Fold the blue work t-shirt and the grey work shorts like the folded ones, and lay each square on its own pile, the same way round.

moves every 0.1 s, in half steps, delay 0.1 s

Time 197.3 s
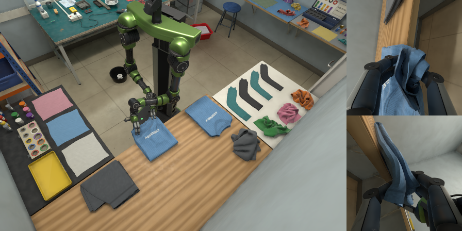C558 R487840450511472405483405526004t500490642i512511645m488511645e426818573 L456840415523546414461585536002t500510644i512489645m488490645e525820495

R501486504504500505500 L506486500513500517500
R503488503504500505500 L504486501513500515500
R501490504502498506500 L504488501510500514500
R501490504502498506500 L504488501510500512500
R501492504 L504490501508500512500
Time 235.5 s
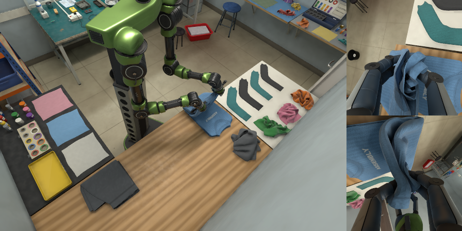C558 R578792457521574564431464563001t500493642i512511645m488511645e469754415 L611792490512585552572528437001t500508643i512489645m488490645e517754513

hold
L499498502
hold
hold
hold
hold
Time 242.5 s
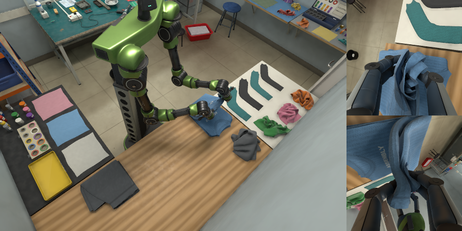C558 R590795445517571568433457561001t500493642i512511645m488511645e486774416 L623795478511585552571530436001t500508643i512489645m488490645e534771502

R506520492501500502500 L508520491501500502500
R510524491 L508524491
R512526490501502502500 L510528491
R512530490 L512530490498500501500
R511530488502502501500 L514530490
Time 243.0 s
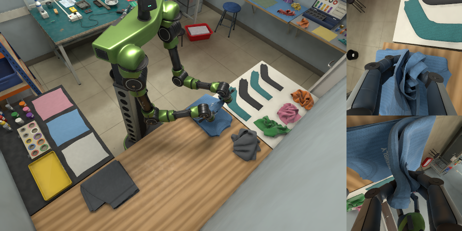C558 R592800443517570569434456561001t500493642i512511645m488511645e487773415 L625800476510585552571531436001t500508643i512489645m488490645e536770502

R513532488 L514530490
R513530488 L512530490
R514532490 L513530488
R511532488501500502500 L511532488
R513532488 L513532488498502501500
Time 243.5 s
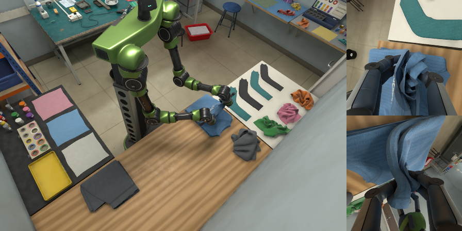C558 R595807441517570570435455561001t500493642i512511645m488511645e489773415 L628807474510585552571531436001t500508643i512489645m488490645e538769500

R513532488 L511532488
R513532488500502500500 L513530488
R513532488 L513530488498500499500
R513530488502502501500 L513530488
R513530488 L512532490
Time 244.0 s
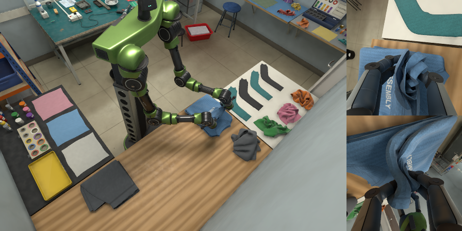C558 R598814438516570570436454561001t500493642i512511645m488511645e491772414 L632814471510586551570531435001t500508643i512489645m488490645e540768499

R513532488 L512532490
R513532488 L513532488498500501500
R513532488 L515532487
R511532488 L513532488
R511532488501502502500 L513530488498500499500
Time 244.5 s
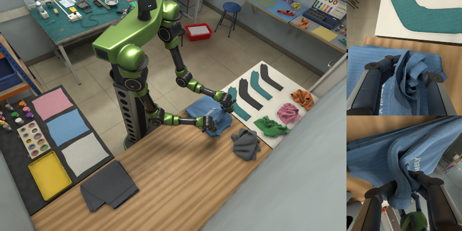C558 R602821435516569571436453561001t500493642i512511645m488511645e495771413 L635821468509586550570530435001t500508643i512489645m488490645e543767497

R511530488 L511528488
R511526488 L509526489498502499500
R510524491 L510524491
R508520491 L508520491
R507516494 L507516494498500499500
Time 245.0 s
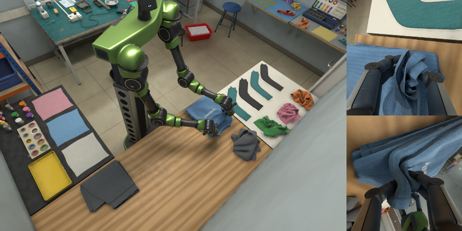C558 R604828433516569571437452561001t500493642i512511645m488511645e499770412 L637827466510587549570529435001t500508643i512489645m488490645e546765495

R505512495 L505514496
R503508497 L503510497
R501506498
hold
hold
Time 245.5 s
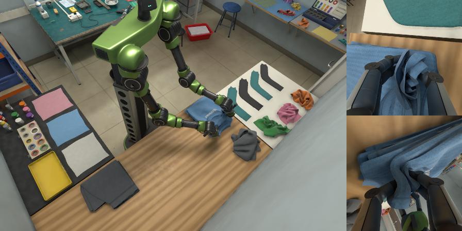C558 R606830432516569571437452561001t500493642i512511646m488511645e501769412 L639830465510587548570528434001t500508643i512489645m488489645e548764494

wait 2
R499498502
R497496503 L499498502
R495494504 L497494503
R493490504 L493490506
R491486507499500498500 L492486509
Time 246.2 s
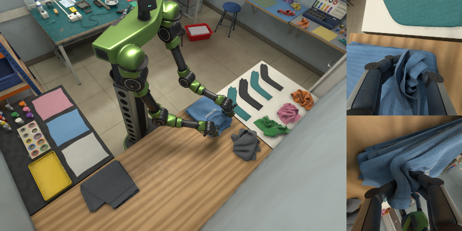C558 R606830432516569571437452561001t500493642i512511646m488511645e500770412 L639830465510587548570528434001t500508643i512489645m488489645e548764494

R488482510 L489482512502500499500
R487478512 L487478512
R485474513498500499500 L485474513
R482470516497500497500 L484468515502498499500
R480466518 L480466518504498499500
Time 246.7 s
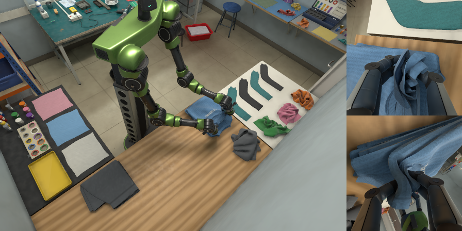C558 R603826434517569570437453562001t500493642i512511645m488511645e497771413 L637826467510587549570529434001t500508643i512489645m488490645e545766496

R477462521499500496500 L476462519
R475458522497500497500 L474458520
R473456522 L473456522501498498500
R472454525497500497500 L474454524
R470454527497498497500 L472454527503498497500
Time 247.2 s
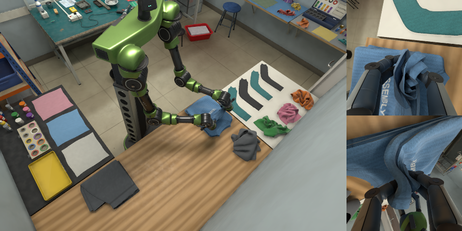C558 R599818438519570569436456563001t500493642i512511645m488511645e491773414 L632818471511586550571529436001t500508643i512489645m488490645e540768499

R470452527 L472454527
R470452525497498497500 L468454528501500498500
R470452527 L468452526
R466454528497500497500 L466454528499498496500
R466454528497500497500 L468452528
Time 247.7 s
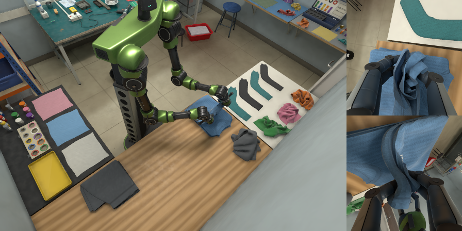C558 R593808444520571567434459563001t500493642i512511645m488511645e485774415 L626808477513585551571528436001t500508643i512489645m488490645e534771503

R466454528497500497500 L466454528499498496500
R466454528497498497500 L466452528499500496500
R467454530497498497500 L466454528499500496500
R466454528497498497500 L467454530499498496500
R466454528497498497500 L467456530499498496500
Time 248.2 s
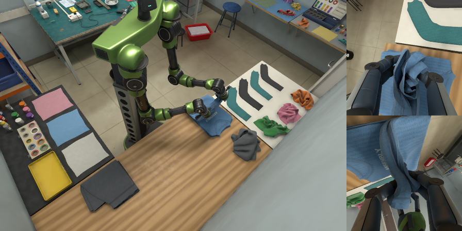C558 R586798450522573565433462564001t500493642i512511645m488511645e480775416 L619798483515586549572524436001t500508643i512489645m488490645e527773507

R466454528 L468456528499498496500
R466456528497500497500 L468456528
R466458528 L468456528499498496500
R468458528497500497500 L468458528
R468458528 L468458528
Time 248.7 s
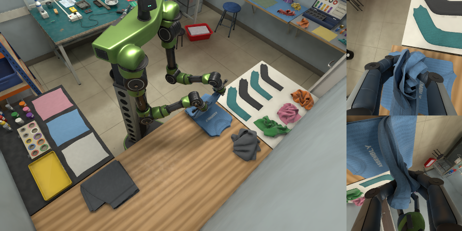C558 R580789456523573564432465565001t500493642i512511645m488511645e476775417 L613789489517586548574522436001t500508643i512489645m488490645e522774510

R470458527497498497500 L470458527499500498500
R470458527 L470458527499500496500
R470458527 L470458525
R470458527499498498500 L470458525501498498500
R470460525497498497500 L470460525501498498500
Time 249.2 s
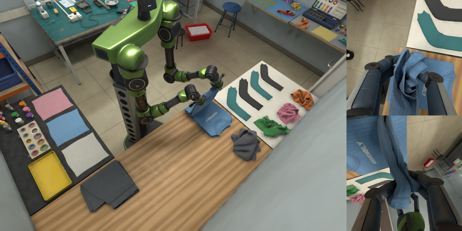C558 R574780462524574563432467565001t500493642i512511645m488511645e475775417 L607780495519586548574519436001t500508643i512490645m488490645e519775513

R470460525 L468462528
R470460527 L470462527499498498500
R470462527498500499500 L470462527499498498500
R470466525 L472464525
R471468523498498499500 L473468522501498498500
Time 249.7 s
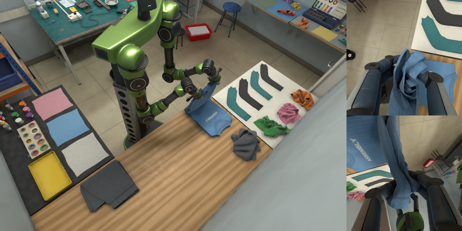C558 R568772468525575561431470565001t500493642i512511645m488511645e476775418 L601772501520586548575518437001t500508643i512490645m488490645e516775514

R475472522499498498500 L474472520
R478476519 L476476519
R480480516 L480478516
R481482514 L484482515501500498500
R485484513 L487484512
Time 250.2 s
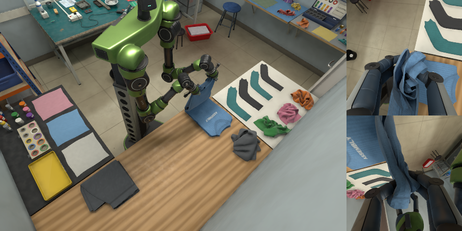C558 R563767472526575561430471565001t500493642i512511645m488511645e477775420 L597767505520585548576518437001t500508643i512490645m488490645e515775515

R488486510498500499500 L488488510
R491490507 L490490507500498500500
R493494504 L493494504
hold
hold
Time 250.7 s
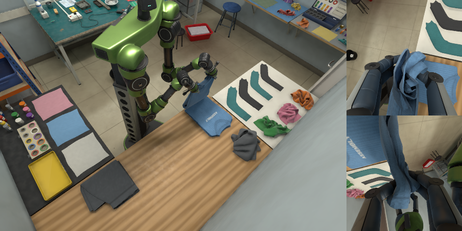C558 R562765474526575560430472566001t500493642i512511645m488511645e478775421 L595765507520585549576517438001t500508643i512490645m488490645e514775515

hold
hold
hold
L498498499
hold
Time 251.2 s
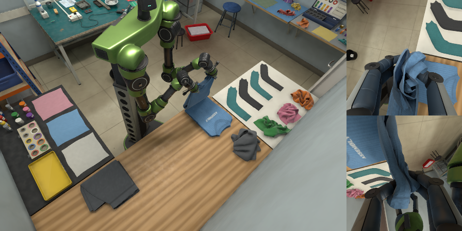C558 R561765474526575560430472566001t500493642i512511645m488511645e478775421 L595765507520585549576517438001t500508643i512490645m488490645e514775515

hold
hold
hold
hold
hold
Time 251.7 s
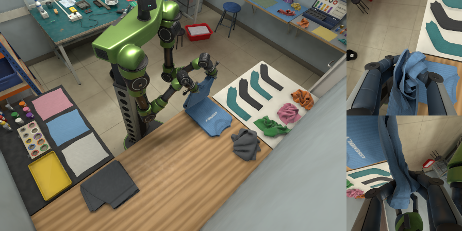C558 R562765474526575560430472566001t500493642i512511645m488511645e478775421 L595765507520585549576517438001t500508643i512490645m488490645e514775515

hold
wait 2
R498500499 L498500499
R499502498 L498502499
R499506496 L499506496
R501506496502500499500 L501508496502500499500
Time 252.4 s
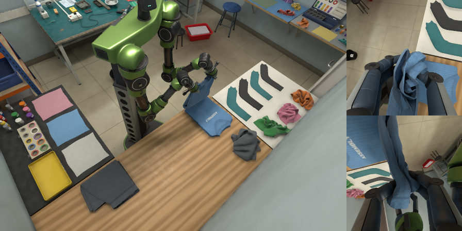C558 R562765474526575560430472566001t500493642i512511645m488511645e478775420 L595765507520585549576517438001t500508643i512490645m488490645e514775515

R501508496 L501508496
R501510496502500501500 L501510496502500501500
R502512493 L503510495
R502514493 L504512493
R504514491 L506514492
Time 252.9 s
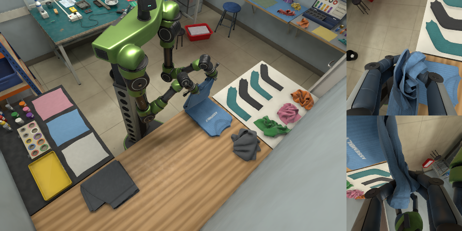C558 R562767473526575561430471565001t500493642i512511645m488511645e476775420 L596767506520584550576519438001t500508643i512490645m488490645e513775516

R505516490501500502500 L505516490501500502500
R507518488 L507518490
R511518487502500501500 L509518487502500501500
R512520484502500501500 L512520484502500501500
R514520484 L513520482
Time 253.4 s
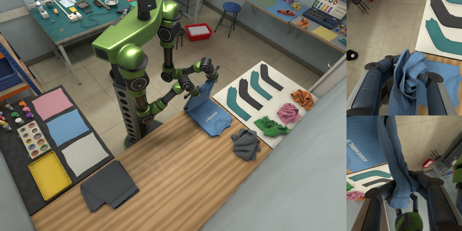C558 R564771471525575562430469565001t500493642i512511645m488511645e475775418 L597771504519584550576520438001t500508643i512490645m488490645e514775515

R515522481502500501500 L515522481501502502500
R517524479 L517522480501502502500
R517524479502500501500 L519524480501502504500
R519524478 L519524478
R519524478503500503500 L521524477501500504500
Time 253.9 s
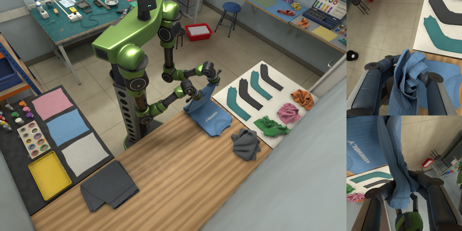C558 R568776467524574563431467564001t500493642i512511645m488511645e474775417 L601776500518584551575522438001t500508643i512489645m488490645e516775514

R520524476 L521522477
R521522477503502503500 L523522477501500502500
R522522475 L521522477501500502500
R523524477 L521524477501502502500
R522524475501500502500 L523524477501502502500
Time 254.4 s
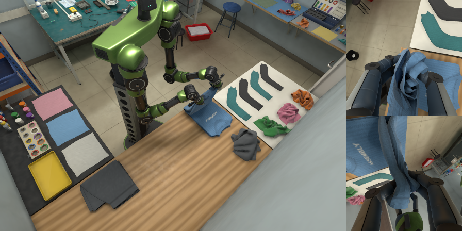C558 R573781462522573565432464564001t500493642i512511645m488511645e475775417 L606782495515584552574525438001t500508643i512489645m488490645e519775512

R523524477 L523524477501502504500
R523524477503500503500 L523524477
R523526477 L523524477501500504500
R521526477503502503500 L521526477
R519526478 L521526477501500504500
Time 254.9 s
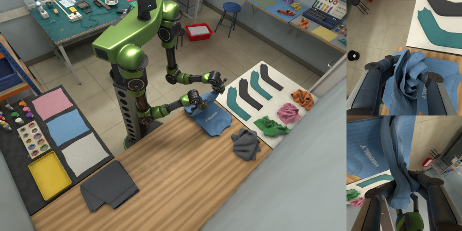C558 R578787457521572566433462563001t500493642i512511645m488511645e477775417 L611787490514584553573527438001t500508643i512489645m488490645e524774509

R519528478503502503500 L519528480
R519528480503500503500 L519528480501502504500
R519530480503500503500 L519530480
R519530480503500503500 L519530480501502504500
R519532480505502503500 L520530482
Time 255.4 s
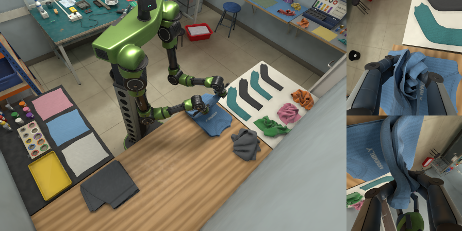C558 R583793452519571567434459563001t500493642i512511645m488511645e479775416 L616793485511584554572530438001t500508643i512489645m488490645e527773507

R519532480505502503500 L520532482503500503500
R520534482505500505500 L520532482503500503500
R520534482504500505500 L520532482503500503500
R520534482504500505500 L518534482501500504500
R520534482504502505500 L518534482501500504500
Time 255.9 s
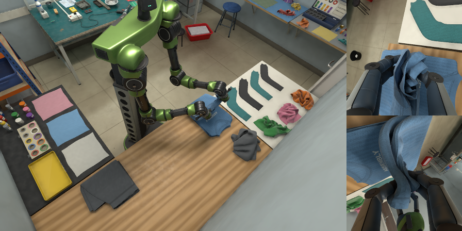C558 R587801448517569570435454561001t500493642i512511645m488511645e482774416 L620801481509583556571534438001t500508643i512489645m488490645e531772504

R518534482 L520534482501502504500
R518534482505502505500 L518536484501502504500
R518534482 L518534484501502504500
R516534485505500505500 L516534485501500504500
R516536483 L516534485503500503500
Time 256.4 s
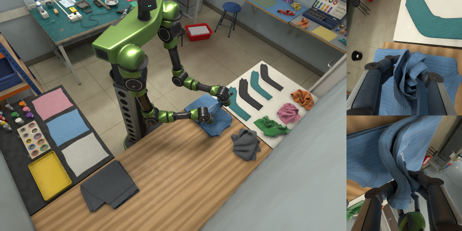C558 R592808445516568572438450560001t500493642i512511645m488511645e486774415 L625808477507582557569537438001t500508643i512489645m488490645e536770501

R515534485503500503500 L516534485503500503500
R515534485503500503500 L515534485
R515532485503500503500 L515532485501500504500
R515534485503500503500 L513532488
R515532487503500503500 L513532488501500504500
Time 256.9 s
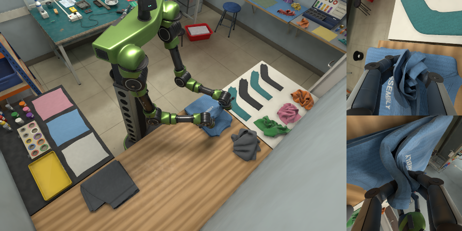C558 R595816441513566574439447559001t500493642i512511645m488511645e490773414 L629816474504581558568540439001t500508643i512489645m488490645e540768498

R513532488 L513530488
R511528488503502503500 L511530488502502501500
R509526489 L512526490502502501500
R508524491 L508524491
R506524492501500502500 L508522491501500502500
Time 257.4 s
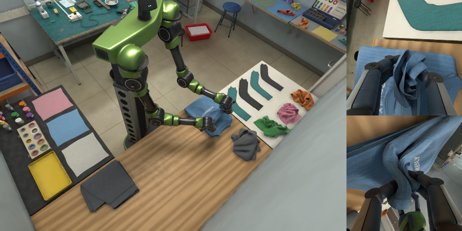C558 R598823438512564576441444558001t500493642i512511645m488511645e495771413 L632823471503580560567543439001t500508643i512489645m488490645e545766495

R509520493 L506520492501500502500
R507518494502500501500 L507520494
R507516494502500501500 L507516494501500502500
R505516495 L505514495
R503514495501500502500 L503512497501500502500
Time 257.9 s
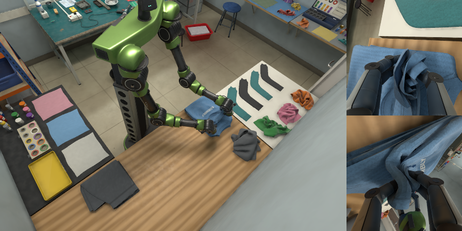C558 R600827437511563576441442557001t500493642i512511646m488511645e498770412 L634828470502580560567544440001t500508643i512489645m488489645e548763493

R501510496 L501512498
R501508498 L503508497
R501506498 L501506498
hold
R500502500 L498502501
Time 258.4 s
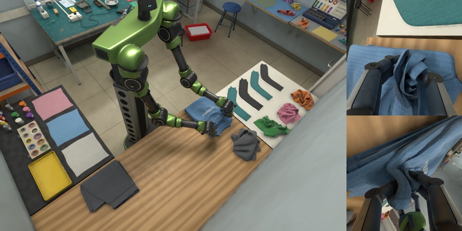C558 R601830436511563577442442556001t500493642i512511646m488511645e500770412 L634830469501579561566545440001t500508643i512489645m488489645e550762491

hold
hold
R498500501
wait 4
R499500498t500511495i500488495m500489496 L502500499t500484492i500514494m500514494
R501500496498500499500t500508497i500490496m500491497 L503500497499500498500t500494497i500507497m500506497
R501502496497500497500t500504499i500493498m500494498 L503500497497500497500t500505501i500498500m500498500
R503502497495500495500t500496502i500501500m500501500 L503502495496500495500t500510502i500494501m500494501
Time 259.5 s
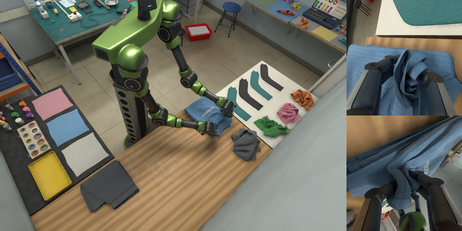C558 R601830436511563577442442557002t500492642i512511646m488511646e500770412 L635830469501580561566545440001t500508643i512489645m488489645e551762491

R501502498495500495500t500490503i500506501m500506501 L503502497495500495500t500511502i500492501m500493501
R503500497495500495500t500490502i500505500m500506501 L503500497495500495500t500511502i500493501m500493501
R503500495496500495500t500488502i500508500m500509501 L503498497495500495500t500506501i500495500m500492501
R505500495496500495500t500495501i500505500m500505501 L503498495496500495500t500504500i500495500m500491501
R505500495496500495500t500495500i500506500m500506500 L505498495496500495500t500502500m500496500
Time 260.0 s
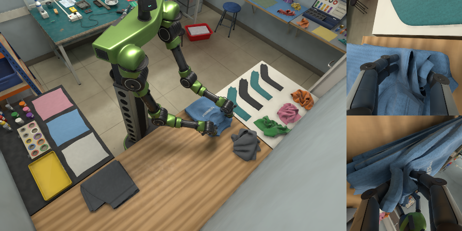C558 R602831435513566574440446559019t500481645i512518647m488518647e500770412 L636831467503582558567541439024t500522646i512481647m488480646e550762492

R505500495t500497500 L505498495496500495500t500504500i500495500m500497500
R507500494496500495500t500495500i500504500m500505500 L507498494496500495500
R506498492495500495500m500503500 L507498494495500495500t500504500i500496500m500497500
R508500491495500495500t500494500i500504500m500505500 L508498491t500503500i500496500
R508500491495500497500t500494500m500503500 L510498491495500495500t500504500i500496500m500497500
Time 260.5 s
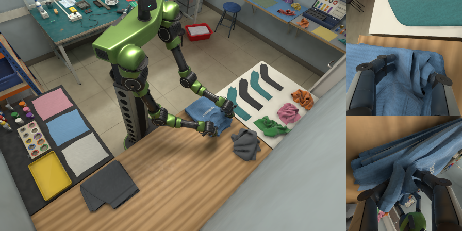C558 R604831433515567573438449560032t500475646i512525647m488525647e500770412 L637831466506583556569537438035t500527646i512475647m488474647e550762492

R509502489497500497500t500491500i500505500m500505500 L511498488t500504500i500496500m500497500
R511502488496500495500t500492500i500503500m500503500 L511500488496500495500t500504500i500496500m500496500
R511502487496500495500t500490500i500505500m500505500 L511500487496500495500t500503500m500496500
R511502487495502495500t500490500 L511500487496500495500t500503500i500496500m500496500
R513502486495502497500t500489500i500504500m500504500 L513498486495500495500t500503500
